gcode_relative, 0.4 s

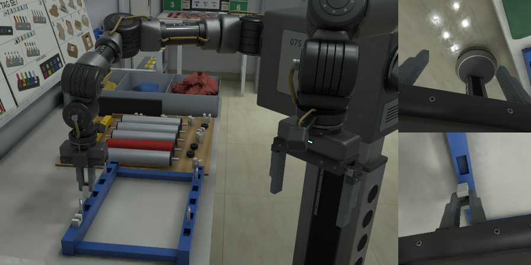R 598 -339 93, 0 0 -100, -68 73 0, 15. L 565 288 332, 0 0 -100, 0 -100 0, 110. Base. Camera 1097 598 691, -64 -66 -39, -73 68 3

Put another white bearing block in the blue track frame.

T1 G91 G1 X12.1 Y17.2 Z-8.5 A-0.1 B0.3 C-0.6 S0.2
